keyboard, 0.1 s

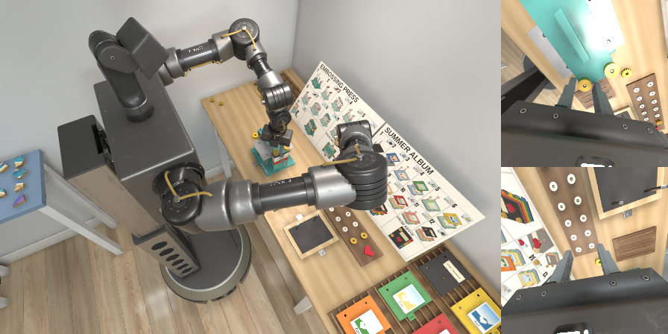R 286 873 482, -1 100 0, -94 -1 -34, 46. L 72 874 642, 0 100 -1, 95 0 -32, 31. Base. Camera 1027, -3 84 54, 100 4 0

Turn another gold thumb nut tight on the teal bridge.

L> q11
